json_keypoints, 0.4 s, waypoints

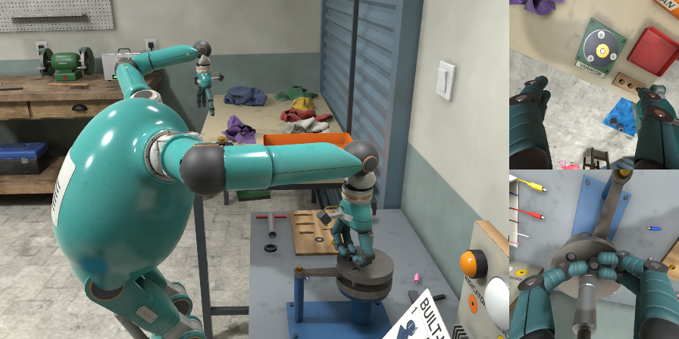R 351 -570 172, 1 3 -100, 4 100 3, 13, tips 0 -17 129, 12 13 131, -12 13 131. L 362 499 252, 1 0 -100, 0 -100 0, 126, tips 0 75 145, 12 -74 147, -12 -74 147. Base. Camera -145 -1251 726, 35 86 -38, 92 -39 -2
{"right": {"points": [350.3, -572.8, 292.3, 350.5, -586.1, 172.0, 351.7, -553.2, 172.8], "thumb": [0.0, -17.3, 129.4], "index": [11.5, 12.6, 130.7], "middle": [-11.5, 12.6, 130.7]}, "left": {"points": [361.1, 499.5, 372.0, 362.3, 425.9, 252.4, 362.0, 572.0, 251.7], "thumb": [0.0, 75.1, 145.4], "index": [11.5, -74.1, 146.5], "middle": [-11.5, -74.1, 146.5]}, "base": [0.0, 0.0, 0.000]}

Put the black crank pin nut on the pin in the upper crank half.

{"right": {"points": [349.3, -572.2, 292.5, 350.2, -588.6, 172.1, 351.6, -550.3, 173.0], "thumb": [0.0, -21.0, 129.7], "index": [11.5, 15.6, 130.8], "middle": [-11.5, 15.6, 130.9]}, "left": {"points": [362.1, 499.0, 372.2, 362.2, 425.8, 252.3, 362.0, 571.9, 252.2]}, "base": [0.0, -0.1, 0.000]}
